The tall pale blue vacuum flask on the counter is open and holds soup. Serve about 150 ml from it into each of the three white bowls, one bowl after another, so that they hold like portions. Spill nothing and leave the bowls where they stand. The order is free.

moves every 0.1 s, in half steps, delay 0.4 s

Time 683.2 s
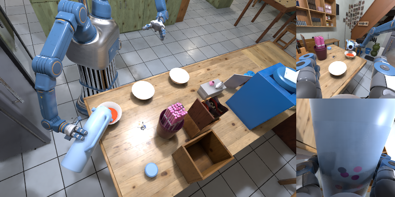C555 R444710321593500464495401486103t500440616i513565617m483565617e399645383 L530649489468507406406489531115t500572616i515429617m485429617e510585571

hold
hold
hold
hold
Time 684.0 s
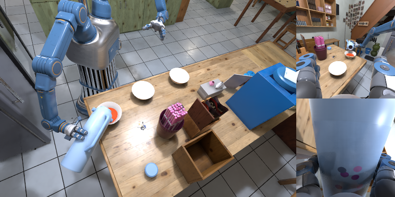C555 R444710321593500464495401487103t500440616i514565617m483565617e399645383 L530649489468507406406489531115t500572616i515429617m485429617e510585571

hold
hold
hold
hold
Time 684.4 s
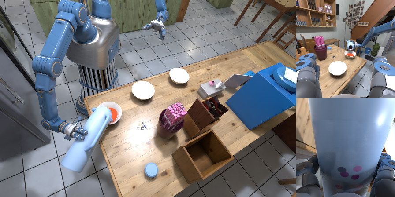C555 R444710321593500464495401486103t500440616i515565617m485565617e399645383 L530649489468507406406489531115t500572616i515429617m485429617e510585571

hold
hold
hold
hold
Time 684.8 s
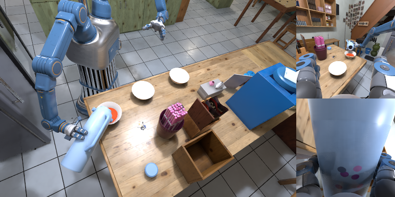C555 R444710321593500464495401487103t500440616i515565617m485565617e399645383 L530649489468507406406489531115t500572616i515429617m485429617e510585571

R502488504
R505482508
R513472513e492468490
R519464519e493454488
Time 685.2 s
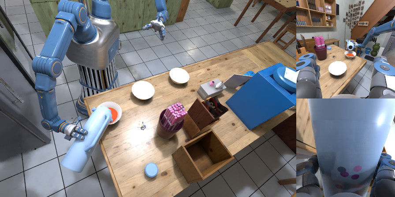C555 R444710321593500464495401487103t500440616i515565617m485565617e399645383 L530649489468507406406489531115t500572616i515429617m485429617e510585571

R526454529
R537450538
R548452548
R554454552
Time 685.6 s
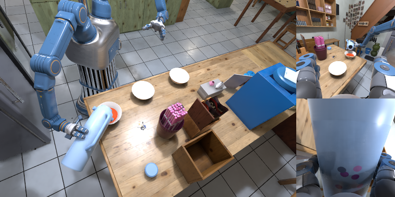C555 R446707322593500464495401486103t500440616i515565617m485565617e398641382 L530649489468507406406489531115t500572616i515429617m485429617e510585571

R557462556
R557468559
R559474560
R561478561
